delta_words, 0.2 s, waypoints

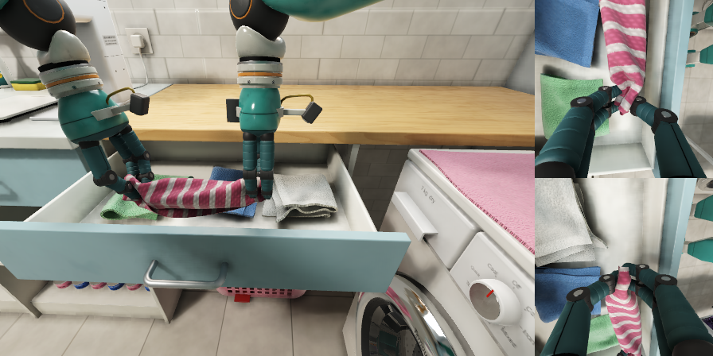R -11 208 292, -1 98 -20, -4 -20 -98, 0, tips 0 -10 146, 12 6 147, -12 5 146. L -212 212 296, 24 96 -11, -7 -10 -99, 0, tips 0 7 147, 12 -7 148, -12 -7 147. Base. Head 0 33. Camera 1064, 0 54 84, 100 0 0

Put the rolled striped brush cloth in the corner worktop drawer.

R down 24 near 3 tipnear 1t500527484i500479489m500481489 L down 22 near 2 tipaway 0t500485493i500512495m500512495 B500500500
